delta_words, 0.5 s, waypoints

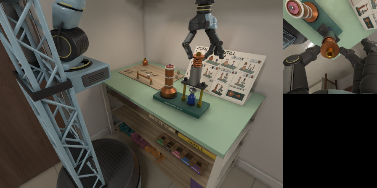R 267 215 702, 3 100 -1, 100 -3 -6, 50, tips 0 -38 176, 30 94 176, 0 35 178, -30 95 176. Base. Camera 1285, -3 52 86, 100 5 0

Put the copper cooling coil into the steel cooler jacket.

R down 38 away 1 tipaway 0 close 15t500511497i500501500m500484496r500500500 B500500500
